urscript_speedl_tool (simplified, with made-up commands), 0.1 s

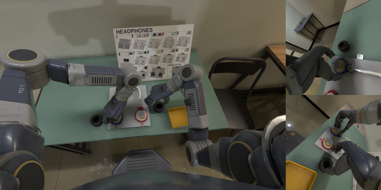R 74 587 285, 0 100 0, -99 0 -12, 64, tips 15 7 125, 23 87 125, 6 86 125, -10 40 66, -21 39 59. L -138 589 229, 0 100 0, 70 0 71, 68, tips 15 -4 124, 24 -87 126, 6 -87 125, -10 -41 66, -22 -38 59. Base. Head -5 60. Camera 1455, 0 87 50, 100 0 0

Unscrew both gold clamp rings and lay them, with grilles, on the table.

right: speedl(in_tool([0.078, 0.121, -0.004, 0.01, 0.00, 1.54]), a=5)
right: rq_move(112)
right: set_thumb([-0.004, -0.026, 0.005])
right: set_index([0.000, 0.000, 0.000])
right: set_middle([0.000, 0.000, 0.000])
right: set_ring([0.001, -0.001, 0.015])
right: set_little([0.000, 0.000, 0.000])
left: speedl(in_tool([0.000, 0.000, 0.000, 0.00, 0.00, 0.00]), a=5)
left: rq_move(107)
left: set_thumb([0.000, -0.012, -0.002])
left: set_index([0.000, 0.000, 0.000])
left: set_middle([0.000, 0.000, 0.000])
left: set_ring([0.000, 0.000, 0.000])
left: set_little([0.000, 0.000, 0.000])
set_base([0.000, 0.000, 0.00])
set_head([0.00, 0.00])
